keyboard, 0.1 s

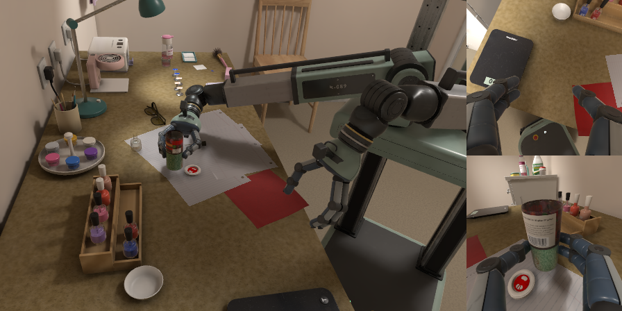R -111 581 802, -16 22 -96, -99 0 16, 39, tips 0 -28 145, 12 28 146, -12 28 146. L 184 483 517, -44 87 -21, -45 0 89, 84, tips 0 54 146, 12 -47 147, -12 -47 147. Camera 656, 5 58 81, 100 -8 0

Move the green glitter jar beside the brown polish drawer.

R> d8 f1 s17 q2 x15 L> a18 f9 w17 k1 e6 j5 x10 thumb 0 -2 0
